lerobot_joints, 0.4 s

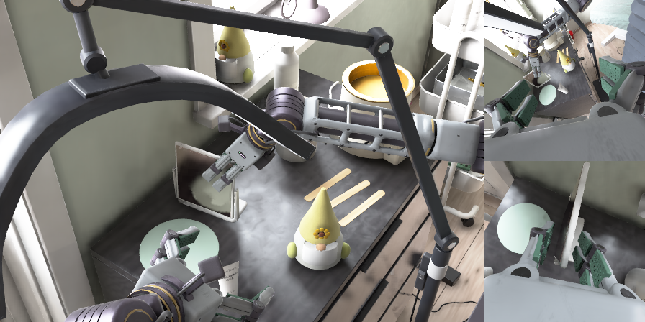R joints 48 28 -45 76 -140 65 25, 781 -185 135, 55 16 -82, 14 -99 -9, 45. L joints 26 27 5 119 -86 104 -51, 486 175 402, 8 -85 -51, -98 4 -22, 112. Torso joints 392. Camera 161 559 1064, 44 -58 -68, -80 -59 -2
{"right_j1.pos": 47.9, "right_j2.pos": 28.1, "right_j3.pos": -45.2, "right_j4.pos": 76.5, "right_j5.pos": -139.9, "right_j6.pos": 64.8, "right_j7.pos": 25.3, "right_grip.pos": 40, "left_j1.pos": 25.8, "left_j2.pos": 26.6, "left_j3.pos": 5.1, "left_j4.pos": 119.0, "left_j5.pos": -86.4, "left_j6.pos": 103.7, "left_j7.pos": -50.5, "left_grip.pos": 100, "t1.pos": 392.5}

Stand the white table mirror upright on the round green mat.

{"right_j1.pos": 48.0, "right_j2.pos": 28.0, "right_j3.pos": -45.3, "right_j4.pos": 76.3, "right_j5.pos": -139.9, "right_j6.pos": 64.9, "right_j7.pos": 25.2, "right_grip.pos": 0, "left_j1.pos": 25.8, "left_j2.pos": 26.6, "left_j3.pos": 5.1, "left_j4.pos": 119.0, "left_j5.pos": -86.4, "left_j6.pos": 103.7, "left_j7.pos": -50.5, "left_grip.pos": 100, "t1.pos": 392.5}
